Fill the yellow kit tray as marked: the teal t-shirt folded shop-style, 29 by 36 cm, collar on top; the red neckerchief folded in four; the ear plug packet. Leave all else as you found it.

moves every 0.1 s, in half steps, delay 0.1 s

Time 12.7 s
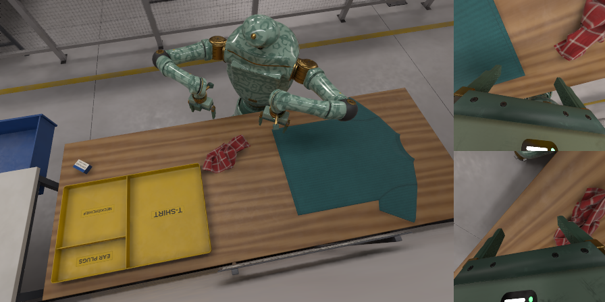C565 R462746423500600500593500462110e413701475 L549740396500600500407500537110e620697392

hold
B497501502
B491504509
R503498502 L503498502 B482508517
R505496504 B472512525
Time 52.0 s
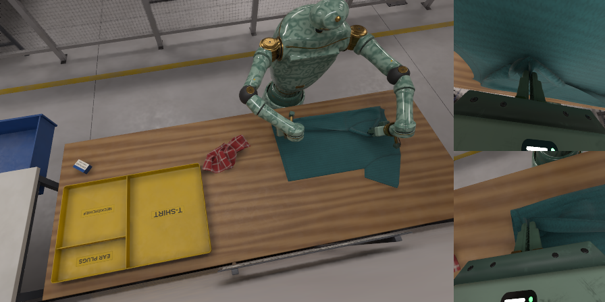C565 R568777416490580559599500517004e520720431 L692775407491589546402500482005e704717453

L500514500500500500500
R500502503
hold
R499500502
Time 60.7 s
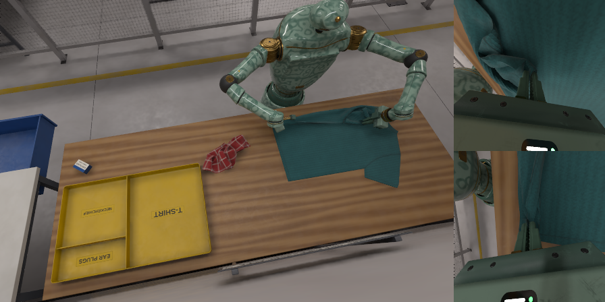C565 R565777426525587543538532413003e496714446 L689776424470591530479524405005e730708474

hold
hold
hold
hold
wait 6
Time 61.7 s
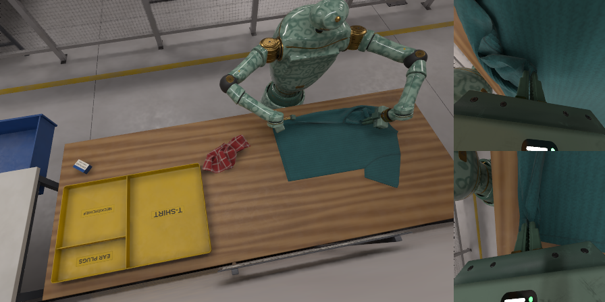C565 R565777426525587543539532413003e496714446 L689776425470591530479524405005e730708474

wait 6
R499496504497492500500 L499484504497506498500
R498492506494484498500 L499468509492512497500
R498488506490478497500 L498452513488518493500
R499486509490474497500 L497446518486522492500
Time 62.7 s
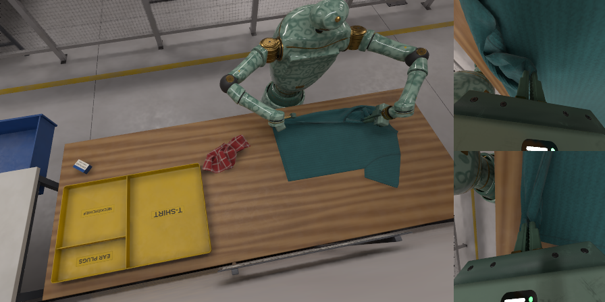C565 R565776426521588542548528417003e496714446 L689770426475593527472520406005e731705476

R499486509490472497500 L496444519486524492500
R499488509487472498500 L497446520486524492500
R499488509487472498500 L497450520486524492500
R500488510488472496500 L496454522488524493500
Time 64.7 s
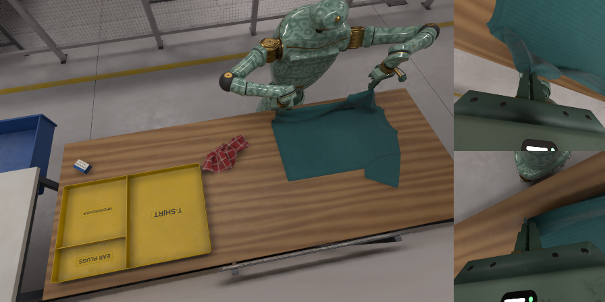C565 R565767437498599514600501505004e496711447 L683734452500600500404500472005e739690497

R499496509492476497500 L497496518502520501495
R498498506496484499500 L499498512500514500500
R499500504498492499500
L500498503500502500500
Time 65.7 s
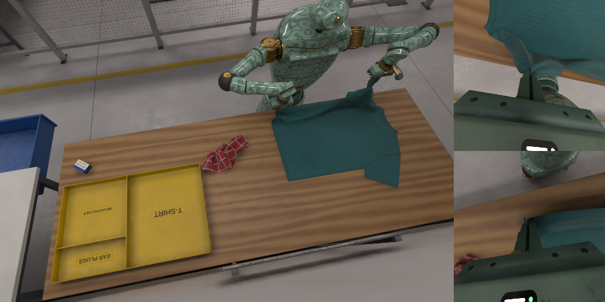C565 R564767438498599510598500518004e495712448 L683734455500600500402500482004e740691498

R501498496 L501500496 B497500500
R502498494 L500498493 B496500500
R503498490 L501498488 B494500500
R502500484 L502500484 B492500500
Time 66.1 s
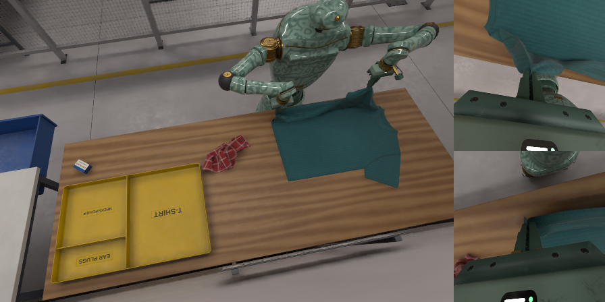C565 R564767438498599510598500518004e495712449 L683734455500600500402500482004e739691499

R502500484 L503498482 B491500500
R503498482 L504498481 B490500500
R505498476 L504498478 B488500501
R504498474 L503498475 B487500501
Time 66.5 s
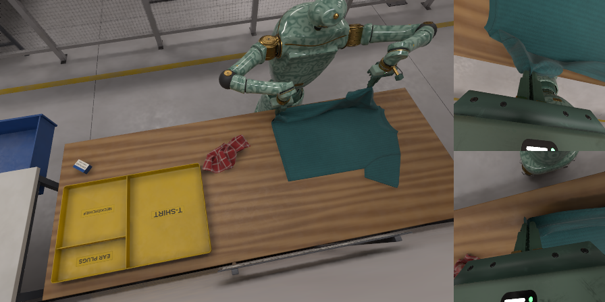C565 R565767438498599511598500518004e496712452 L683734455500600500402500482004e737691501

R503498475 L503498472 B486500500
R503500472 L504500471 B486500500
R504500471 L504498471 B485500500
R505498469 L505498469 B484500500
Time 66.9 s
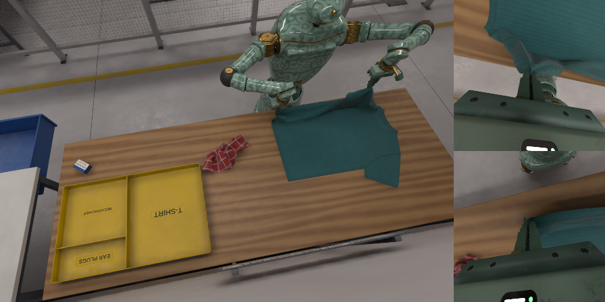C565 R564767437498599511598500518004e497712456 L683734454500600500402500482004e734691504

R505498469 L504498468 B484500500
R505498469 L504498468 B484500501
R505500469 L505500466 B484500501
R505498469 L505500469 B484500500
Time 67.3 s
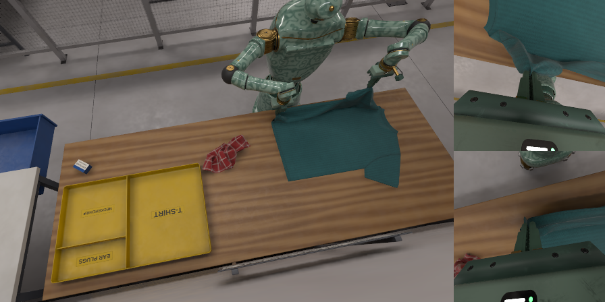C565 R565767437498599511598500518004e499712460 L683734454500600500402500482004e731691507

R504498471 L504498471497502500500 B485500500
R503498472 L503498472 B485500500
R503500472 L504498474 B486500500
R503500475 L503498475 B487500500
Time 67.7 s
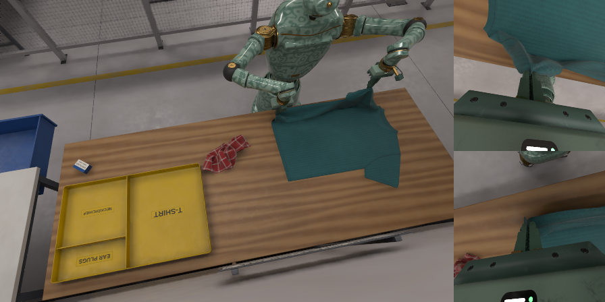C565 R564767437498599511598500518004e501712465 L683734454500600500402500483004e728691510

R504498478 L503498475 B488500500
R503498480 L503498480 B490500500
R503498482498500499500 L502498484 B491500501
R503500485 L503500485 B492500501
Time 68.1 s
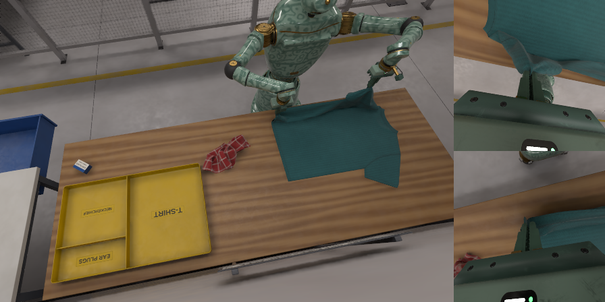C565 R564767437498599510598500518004e502712468 L683734454500600499402500483004e725691511

R503498490 L503500490 B494500500
R500498493 L500498493 B496500500
R501500496 L499498494 B497500500
hold
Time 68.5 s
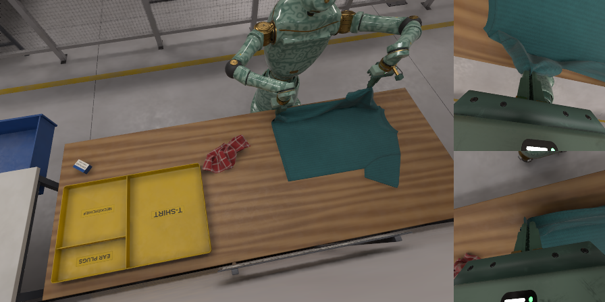C565 R564767437499599510598500518004e503713469 L683734454500600499402500482004e724691512

hold
hold
hold
R499500509 L498500516
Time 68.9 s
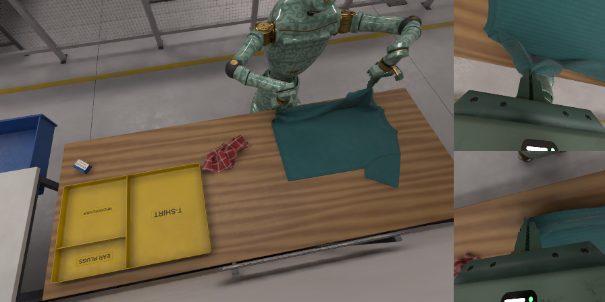C565 R564767437499599510598500518004e503713469 L683734454500600499402500482004e724691512

R498502516497500500500 L495504534
R496502522496500499500 L493506547
R497504525 L493510554
R498506526497500500500 L492514556503500500500
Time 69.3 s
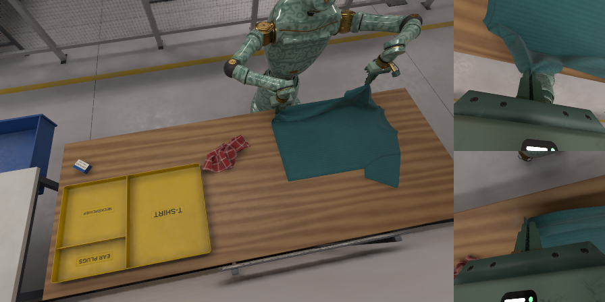C565 R564768441499600508598500517004e501713471 L681735463500600499402500482004e728692518

R497508525496500499500 L493516554
R494508525496498499500 L491516553
R496506526 L491518553503500500500
R497508525497500500500 L492524551504500501500
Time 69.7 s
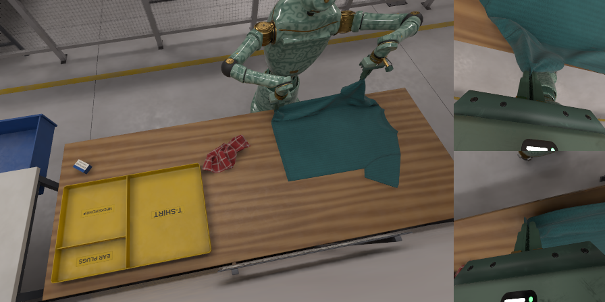C565 R563769447499600505598500518004e497714473 L679739475501600500402501482004e732693524

R498510523496500499500 L491528550506500502500
R496512522496500499500 L489530549
R496512522496500499500 L490532547504500501500
R496512522 L493534544506500502500
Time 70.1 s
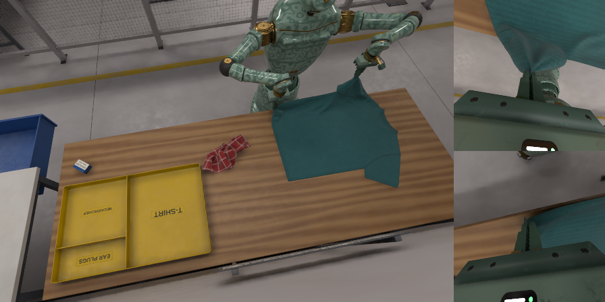C565 R562772452500600502598500518004e495715475 L677746485500600503402500482004e734696528

R497512520497500498500 L494536542506502502500
R497512520498500499500 L492538541504502501500
R497512518 L493540540504500501500
R497514518 L495542538504500501500
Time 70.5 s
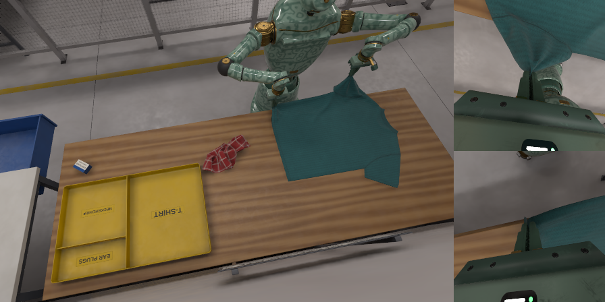C565 R562775456500600500598500518004e493717477 L675755494499600507402500482004e736701531

R498514516 L494542535504500501500
R498510513 L494532528504500501500
R498506506 L497522518
R499504504 L499510509
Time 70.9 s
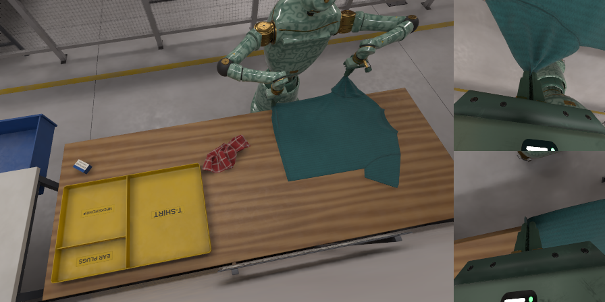C565 R561777458500600500598500517004e492718478 L674762500498600510402500482004e737705532

hold
hold
hold
L500500500
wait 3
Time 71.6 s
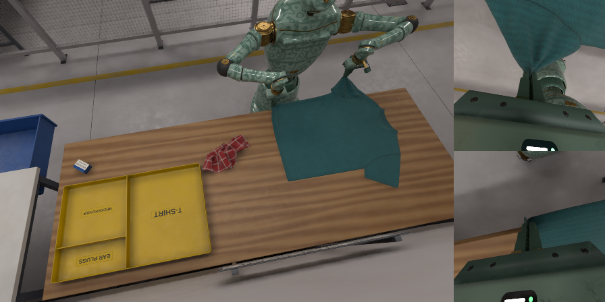C565 R561778459500600500598500517004e492718478 L674763500498600510402500482004e737705532

hold
R500494497502500501500 L503490490
R502490494504500501500 L505480476
R501488488509498501500 L506474465
R502486484510498503500 L508470459
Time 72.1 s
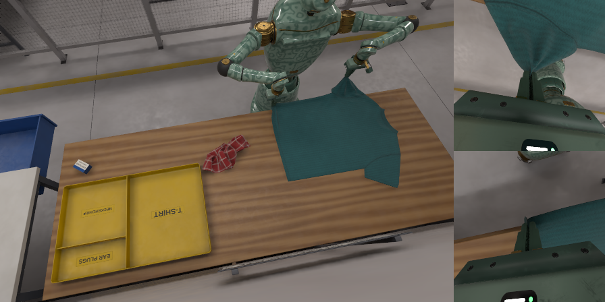C565 R562776457499600504598500518004e493717476 L675759496498599510402500482004e737703530

R502484484510500503500 L509470454
R502484484512500501500 L510472453
R501484481512500501500 L508472451
R503484480513500502500 L508474451
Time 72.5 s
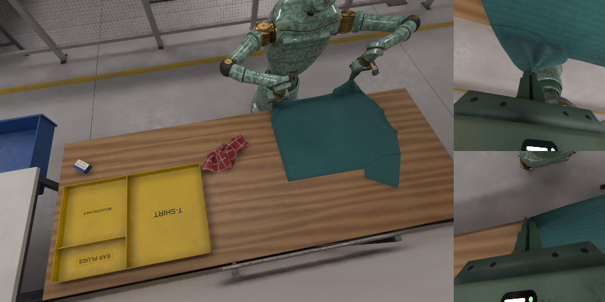C565 R562773453498599513598500518004e497715474 L677753485498599510402500482004e734700526

R504482478512500504500 L509476450
R505482476512500504500 L509476450
R502484477513498502500 L509478450
R502486477513498502500 L509482450500500500500
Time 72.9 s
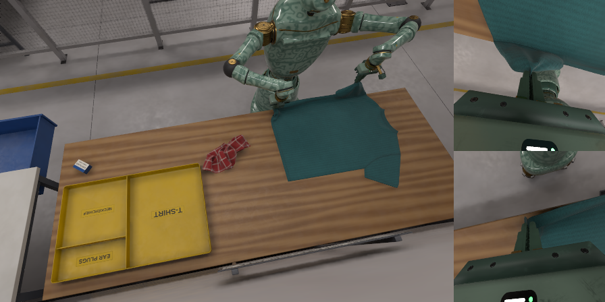C565 R563769448496597524598500518004e502712470 L680748474498599510402500482004e731697520

R502490477512500501500 L511488448
R504494478510500503500 L509498447502502501500
R504500481510500503500 L509506447503502500500
R503502482510500503500 L511510448503500500500
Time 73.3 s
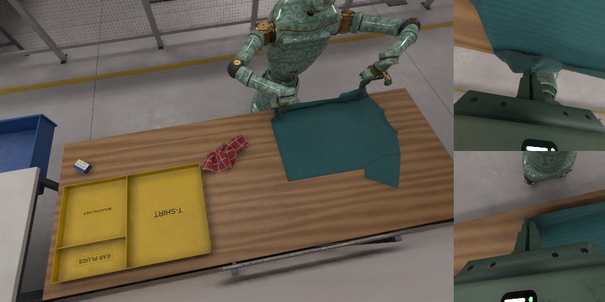C565 R564768443494594532598500518004e508711466 L682748462498599513402500483004e726697513

R501504481512500501500 L509514450502500501500
R501504481512500501500 L509518450502500501500
R502506484510498503500 L509522450503500500500
R503508485508498503500 L508524451504500501500
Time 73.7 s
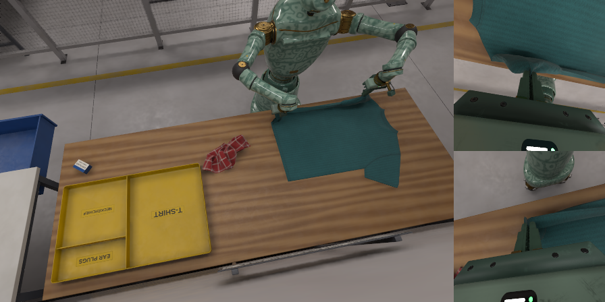C565 R564770439493591541598500518004e514712464 L684752450497599516402500482004e721699505

R503510485506500502500 L509526454
R502510487506500502500 L507528456503500500500
R502512487507500500500 L507532456503500500500
R502514487507500500500 L508536459502502501500
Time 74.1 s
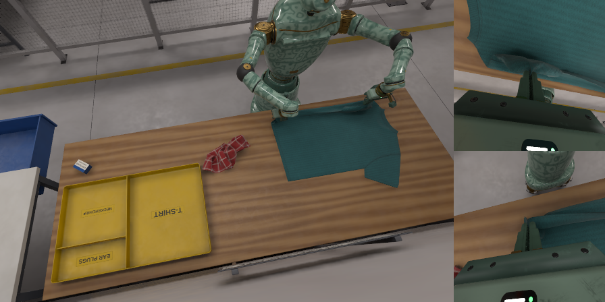C565 R565772435492588546598500517004e519713461 L686758440497598519402500482004e714703497

R501512488506498502500 L507538460502502501500
R501510488506498502500 L508538461503500500500
R503512490504500501500 L507540463
R503514490504500501500 L506542465
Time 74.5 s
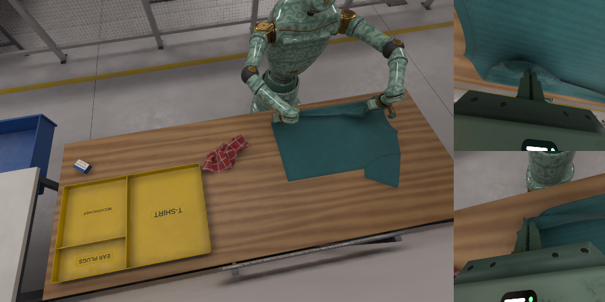C565 R565775433491586550598500518003e524715460 L688767432496598522402500482004e706710491

R503512490 L506544468
R501510491504500501500 L507544470500500500500
R500508493 L504536478
R499506494502500501500 L502524484
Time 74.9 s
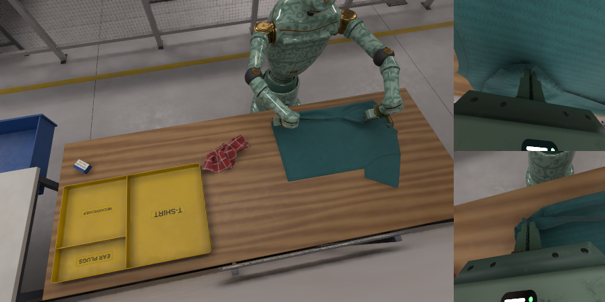C565 R565778430491584553598500517003e529717459 L689776425496597522402500482004e696716485

L500510493
L501502498
hold
hold
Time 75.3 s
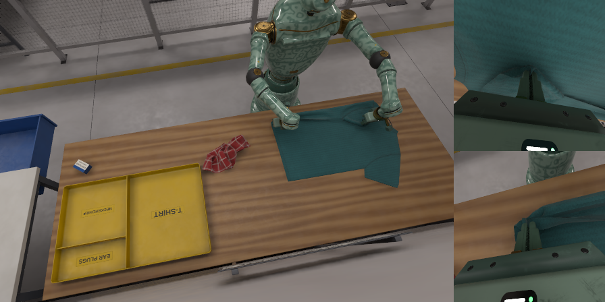C565 R566778430490584553598500517003e530717459 L689778424496597522402500482004e694717484

hold
R501498496 L501498498
R500498490 L502500494497500500500
R501498486e517510497 L501500488496502499500
R500498483e521516498 L502500487494502498500
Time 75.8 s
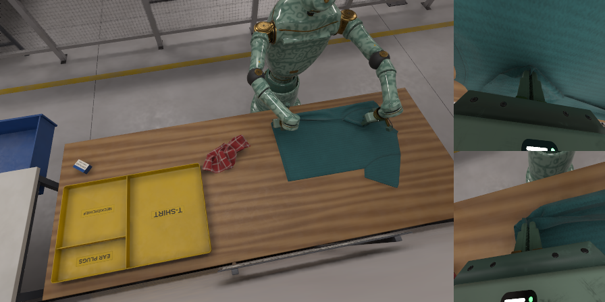C565 R566778428491584554599500517003e532718458 L690778423496598521402500482004e693718484

R500502480e525514496 L502502487494500498500
R500504483e527510497 L502506487494500498500
R499504487e521506498 L501506488493500500500
R499504492e516504499 L502504494
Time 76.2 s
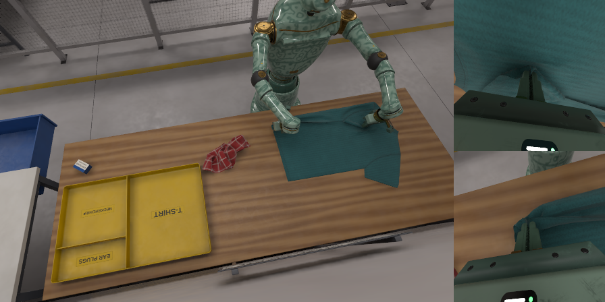C565 R566779424491584554598500517004e537720458 L690779420497599516402500482004e691718483

L501504498
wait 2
R500500500
hold
R500500500500500500526 L500502500500500500526
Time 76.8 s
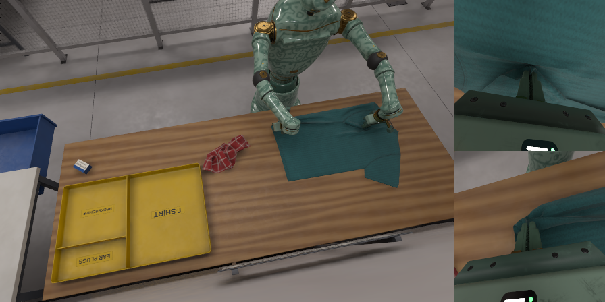C565 R566779424490584554598500517004e538721458 L690779420497599515402500482004e691718483

L500500500
R501498498500500500517 L500498500500500500521
R501490491496500499500 L500488500498500499500
R503480482488500499500 L500476500
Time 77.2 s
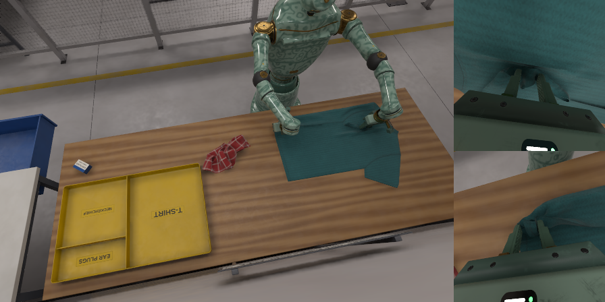C565 R566779423491584554598500517033e539720458 L690779419497599515402500482033e691718483

R504468481481500496500 L502464501496500499500
R503458482475500494500 L500452500491500499500
R502450484472500494500 L503448502488500499500
R501448486472500494500 L505448506488500499500
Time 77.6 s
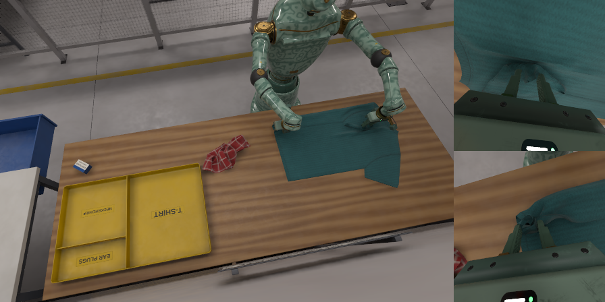C565 R566772419493592540598500517033e531715458 L690771419498599511402500482033e698712486

R499448487472500494500 L506448512490500497500
R500446490472500494500 L505448516490500497500
R499454494478500496500 L504456515491500499500
R500464497484500498500 L503468512494500501500
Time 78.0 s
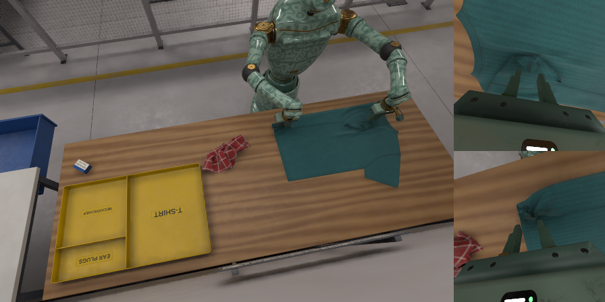C565 R566760416497598519598500518033e522710461 L692760421500600502402501482033e707707492

R498480499491500499500 L502484507497500500500
hold
L499498502
hold
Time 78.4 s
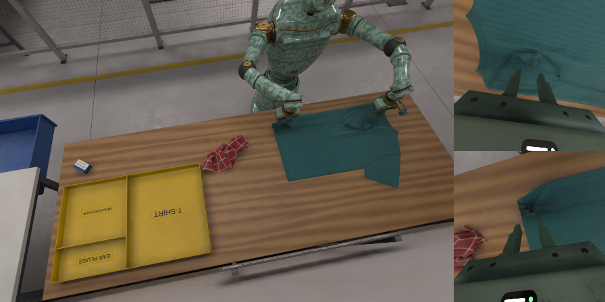C565 R566757415498599514598500518033e520708461 L692757422500600500402500482033e709706493

hold
R521502508498498499495
R541504515496496499487
R556508521493496500500
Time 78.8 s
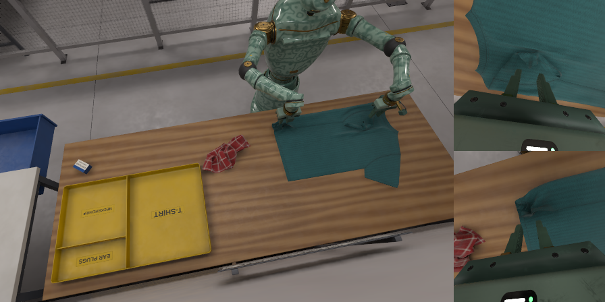C565 R571757417498599512598500519020e521709461 L692757422500600500402500482033e708705493

R564514524491496499491
R561520525492494497500
R555524523492494497497
R547528520491494499500
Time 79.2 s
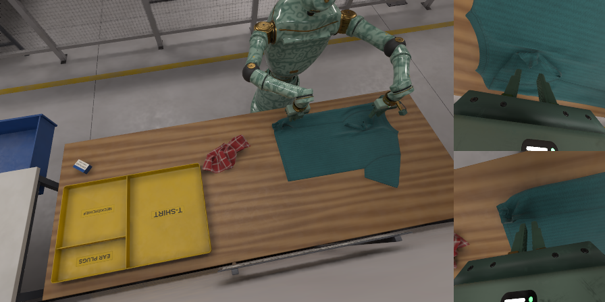C565 R584762421499600506597500523006e526711460 L692757422500600500402500482033e708705493

R541534518493494500500e518530496
R537544517496496499500
R532552514496496499500
R522550511496496499500
